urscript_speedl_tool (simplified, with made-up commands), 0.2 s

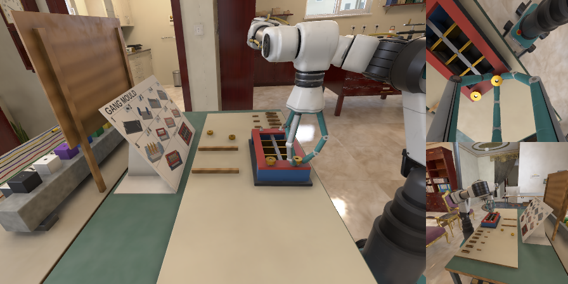R 211 330 487, 0 100 0, 28 0 -96, 21, tips 0 -17 198, 14 8 198, -15 8 198. Base. Camera 417, -3 47 88, 100 6 0

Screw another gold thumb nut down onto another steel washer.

speedl(in_tool([0.002, -0.005, -0.005, 0.03, -0.04, -0.94]), a=5)
rq_move(224)
set_thumb([0.000, -0.046, 0.011])
set_index([0.071, 0.020, 0.021])
set_middle([-0.065, 0.036, 0.020])
set_base([0.000, 0.000, 0.00])
